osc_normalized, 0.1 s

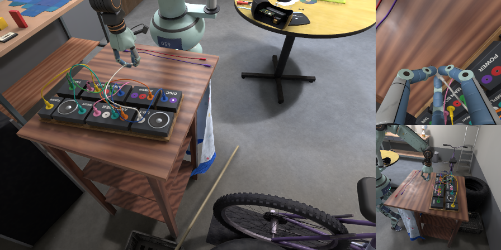R 488 16 959, -11 5 -99, 98 16 -10, 8, tips 0 -12 144, 9 3 145, -13 7 146. Base. Camera 1146 456 1478, -60 -21 -77, -27 96 -5

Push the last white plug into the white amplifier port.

[0.049, 0.009, 0.054, 0.033, -0.079, 0.061, 1.00, 0.000, 0.000, 0.000, 0.000, 0.000, 0.000, 0.005, 0.000, -0.007, 0.000, 0.000, 0.000]
